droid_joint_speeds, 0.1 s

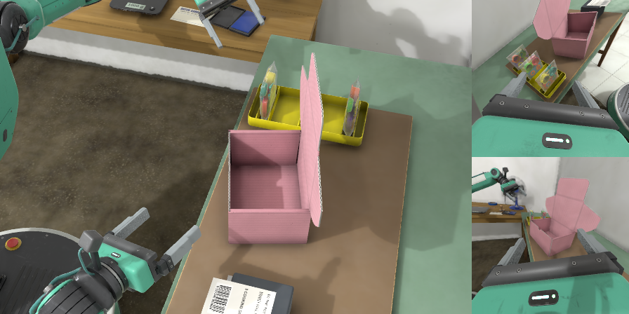R joints 24 28 -5 125 -95 61 -43, 547 -135 215, 44 90 -7, 86 -39 32, 110. L joints 8 71 14 109 107 -64 -56, 563 436 201, 60 -61 -52, -80 -47 -37, 98. Torso joints 492. Base. Camera 765 -696 1022, -12 67 -74, 98 19 1

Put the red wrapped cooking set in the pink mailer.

[0.00, 0.00, -0.01, -0.01, 0.00, 0.00, -0.01, 0.00, 1.22, -0.07, -1.14, -0.26, -0.14, -0.42, -0.17, 0.21, 0.003, 0.000, 0.000, 0.00]
